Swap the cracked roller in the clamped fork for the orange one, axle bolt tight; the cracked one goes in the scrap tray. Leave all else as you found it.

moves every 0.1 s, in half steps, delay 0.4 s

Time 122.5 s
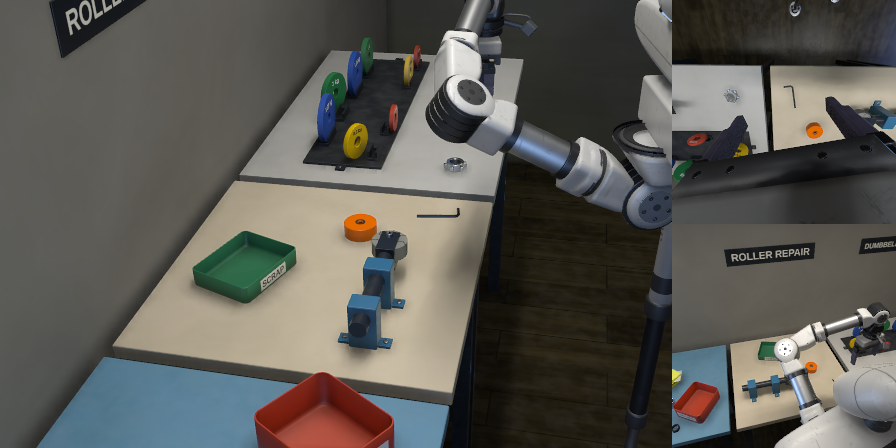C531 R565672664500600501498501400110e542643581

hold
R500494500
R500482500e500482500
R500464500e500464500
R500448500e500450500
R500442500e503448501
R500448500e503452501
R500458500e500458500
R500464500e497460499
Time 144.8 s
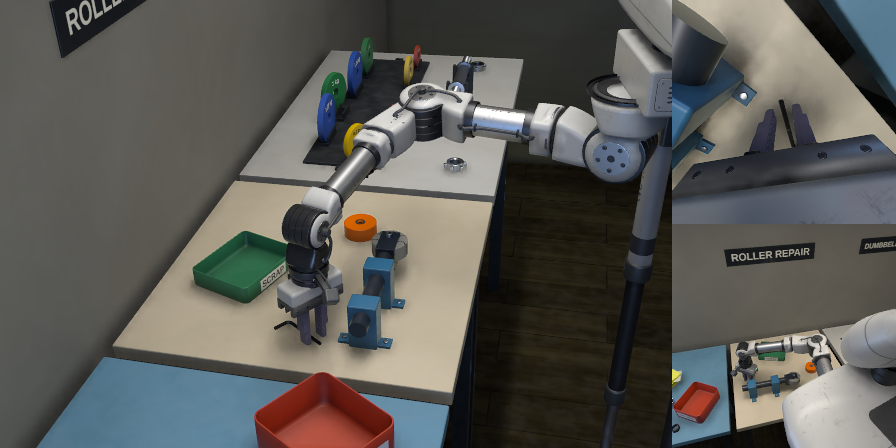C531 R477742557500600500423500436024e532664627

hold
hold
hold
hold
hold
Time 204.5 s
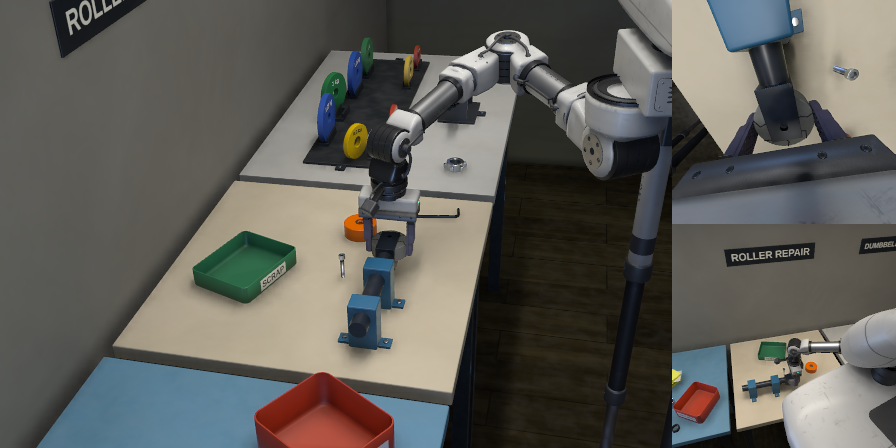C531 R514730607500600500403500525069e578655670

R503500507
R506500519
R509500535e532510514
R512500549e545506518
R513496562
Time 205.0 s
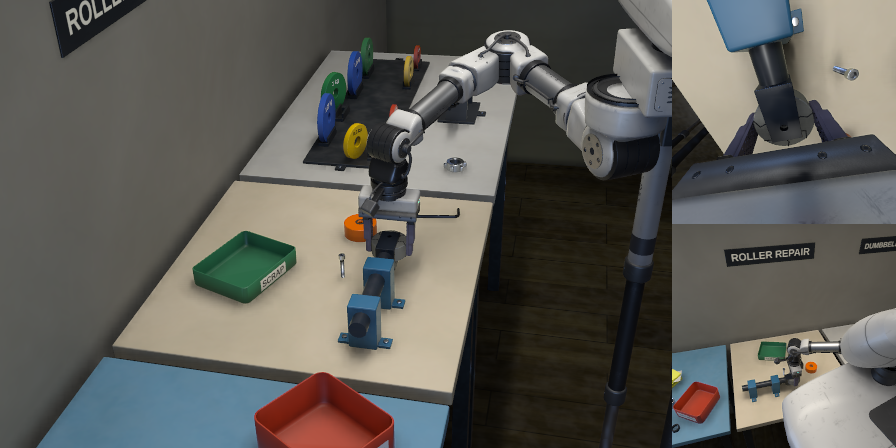C531 R514730607500600500403500525069e578655670

R512492569
R493486570
R468480566
R434478550500496500500
R409482532500490500500
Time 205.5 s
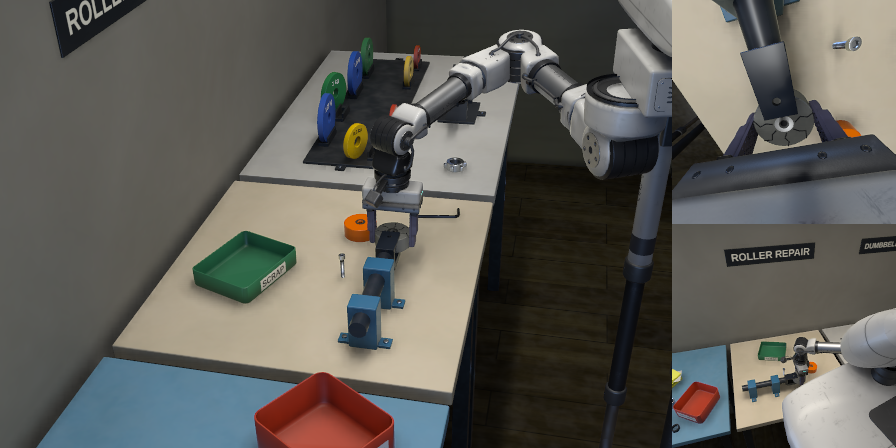C531 R516729616500600500403500525069e586656673

R397488509500478500500
R400494495500470500500
R411496481501464502500
R420496476501462502500
R429498472501460502500
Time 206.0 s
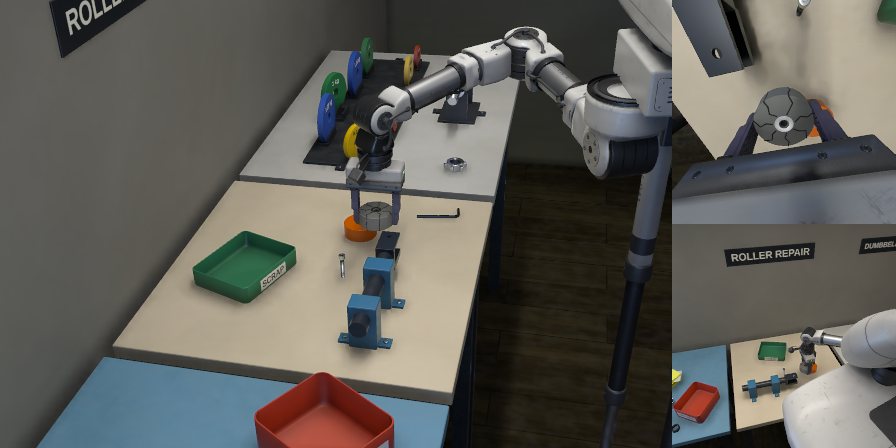C531 R506726631500600500402500522069e585655673

R434498472501458502500
R436500473501458502500
R436498473500458500500
R436498473500460500500
R436498473500460500500
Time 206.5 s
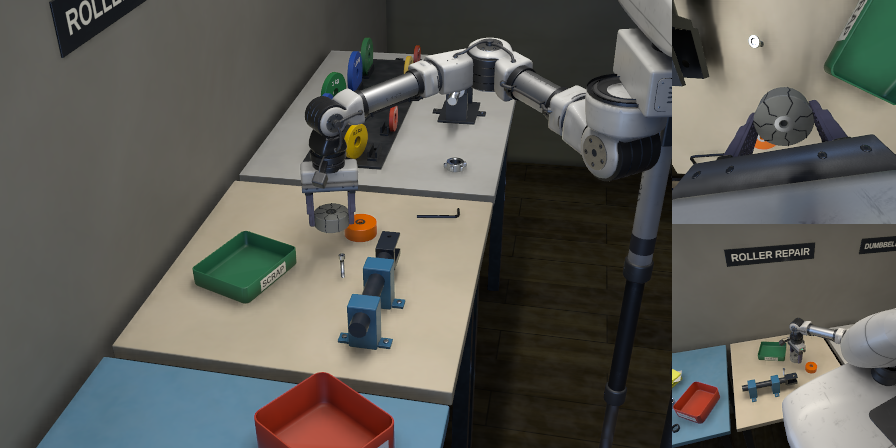C531 R484725627500600500400500492068e566657664

R436500473501460502500
R436500473501460502500
R436498473501460502500
R436498473500460500500
R439504474500460500500
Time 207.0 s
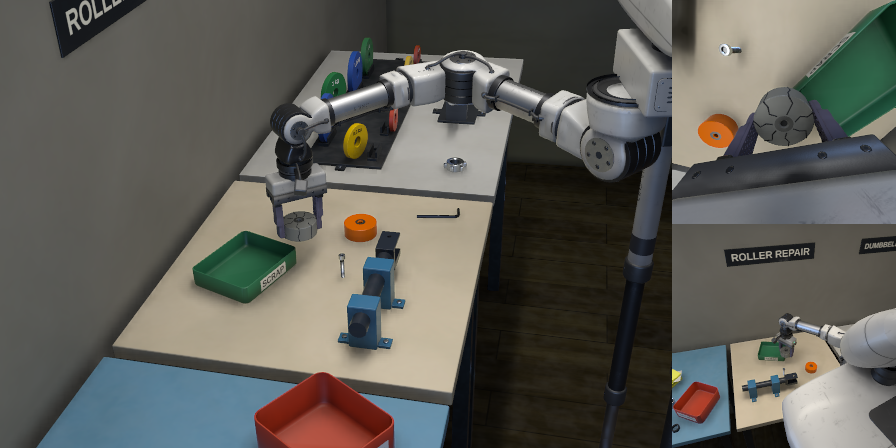C531 R468725620501600499409500458068e552659654

R441512475501462502500
R452526479501468502500
R462540484501476502500
R477552492501486502500
R489558496
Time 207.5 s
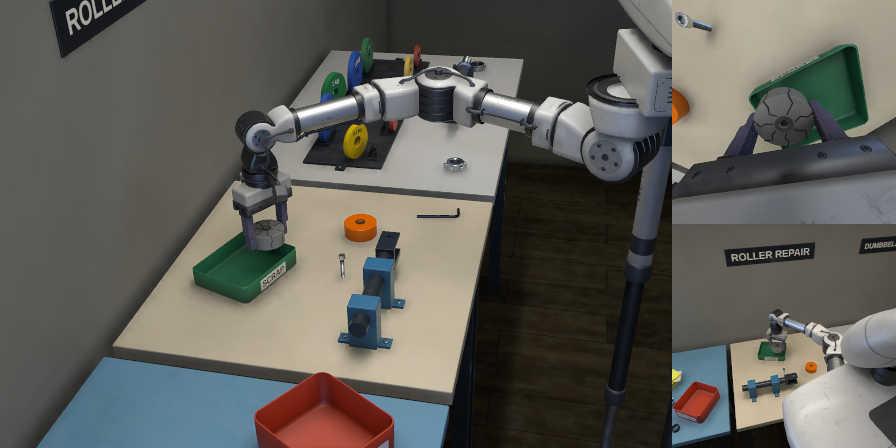C531 R454725614501600499427500432068e539662639

R497550499500498500500
R500538500
R499522503
R500512500500500500511
R500504500
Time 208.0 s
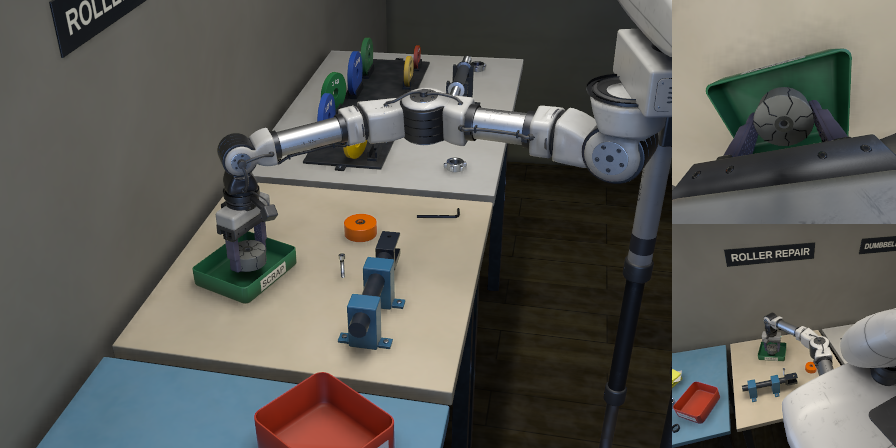C531 R444736610500600500444500417068e533668629

hold
hold
hold
hold
R502488499
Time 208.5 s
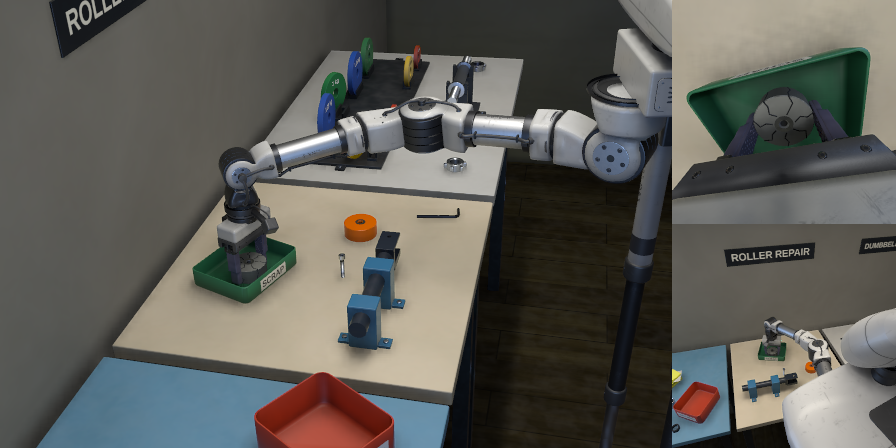C531 R444741610500600500444500417071e532671628

R502476499
R503456503500502500500
R509444507500506500516
R524444516500514500500
R539456525500522500500
R552474534500532500500
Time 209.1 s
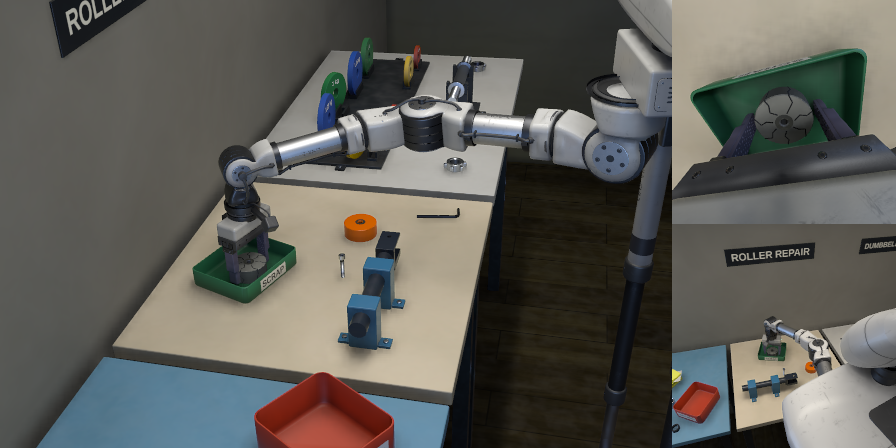C531 R444740610500600500444500417079e532670628

R560488539500536500500
R566498541500538500500
R566500541499538498500
R566502541499540498500
R566502541499540498500
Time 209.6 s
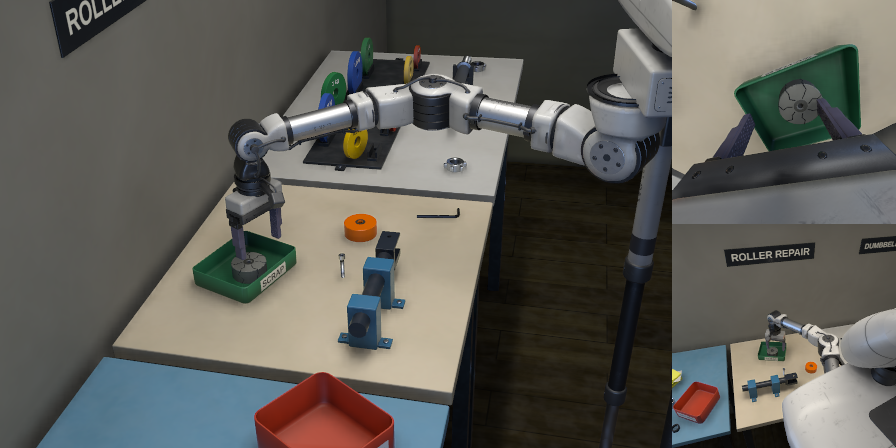C531 R451728615500600500432500426095e538663638

R566500541500538500500
R564498542500538500500
R564500542500538500500e560498544
R564500542499540498500e564504542
R565502540499538498500e562502539
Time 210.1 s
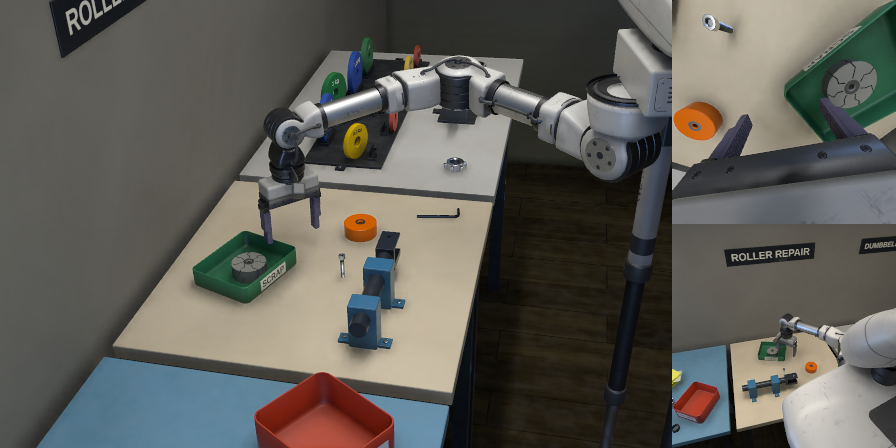C531 R467728625500600500412500453095e553661654

R563500540500538500500e563490534
R562504539500538500500e561494530
R560504537499538498500e559498527
R553506532497536499500e555494522
R545508529500534500500e549496518
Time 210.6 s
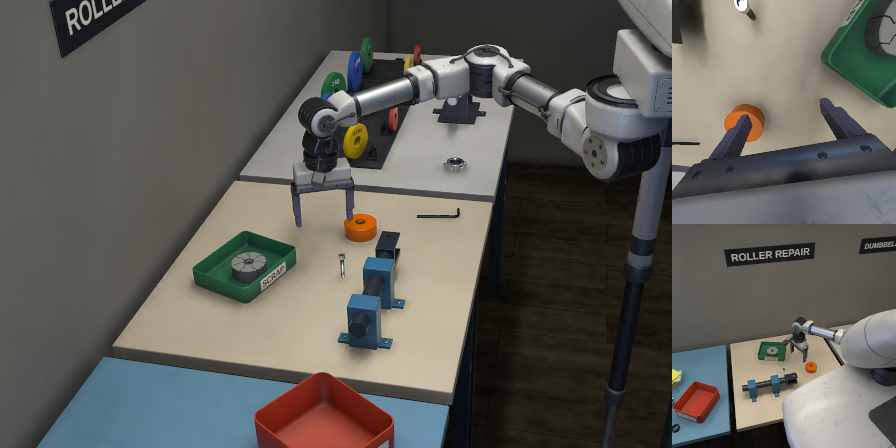C531 R483728635500600500401500485095e569660666

R534506523500526500500
R522504515500518500500
R511504506
hold
hold
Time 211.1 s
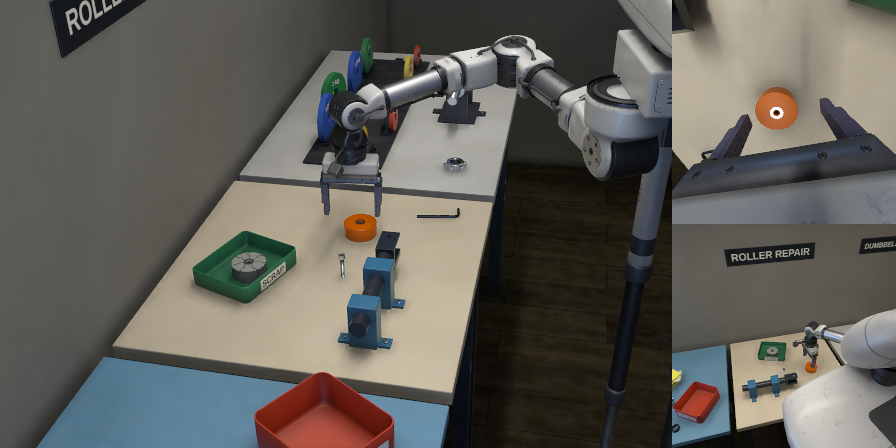C531 R497729644500600500401500517095e583659672

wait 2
R500508500
R500518500
R499534498
R499544498
R500548500
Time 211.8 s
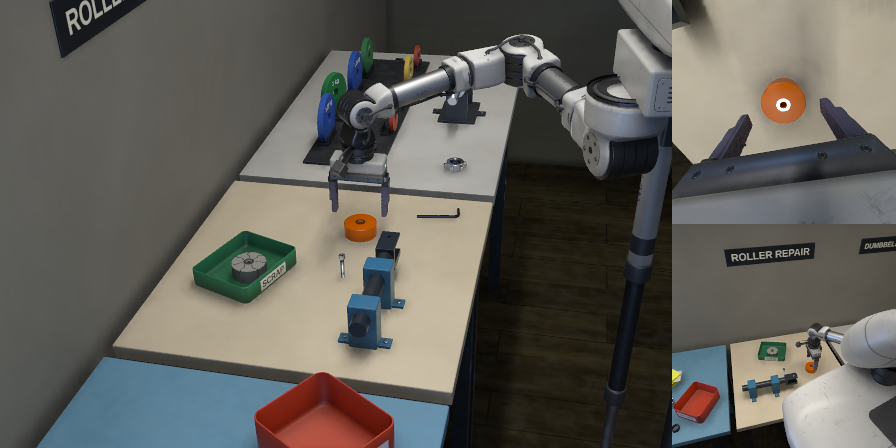C531 R500730646500600500403500524095e586659673

R500542500
R500528500
R500516500
hold
hold
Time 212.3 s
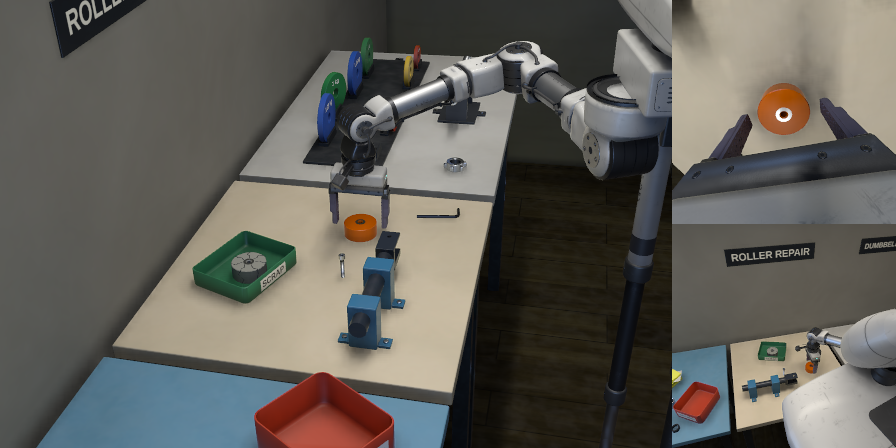C531 R500738645500600500403500524095e585663673

hold
R502500499500500500460
R502500499500500500460
R500500500500500500460
hold
R500500500500500500460
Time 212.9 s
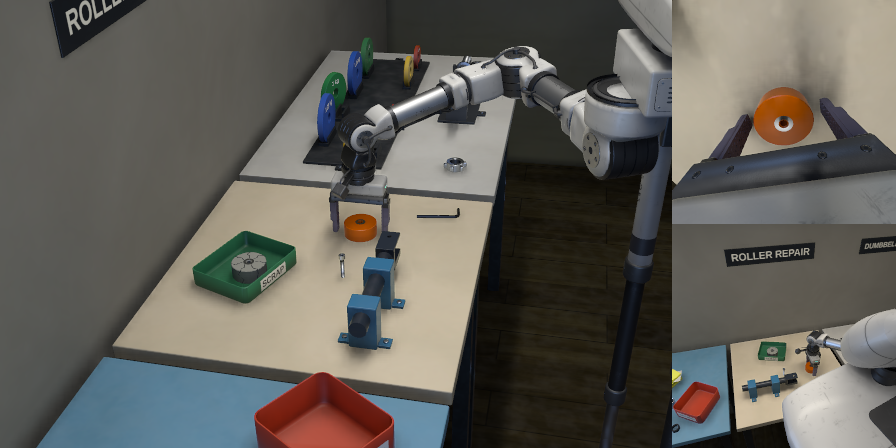C531 R500742646500600500403500524095e585665673

R500500500500500500460
R500500500500500500490
R500500500500500500490
R500500500500500500490
hold
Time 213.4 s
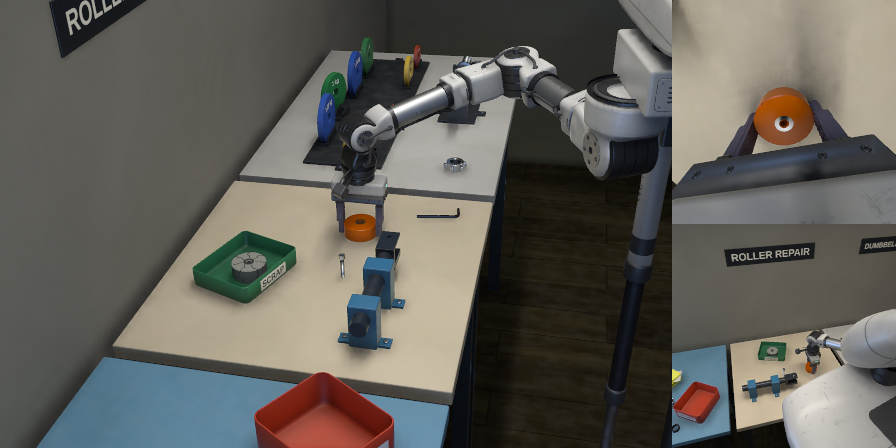C531 R501742645500600500403500524069e585665673

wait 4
R500492500
R503480497
R509458492498500501500
R520440481496500500500
R539432464494500501500
R557442445490500502500
R567464434490500502500
R566488426490500502500
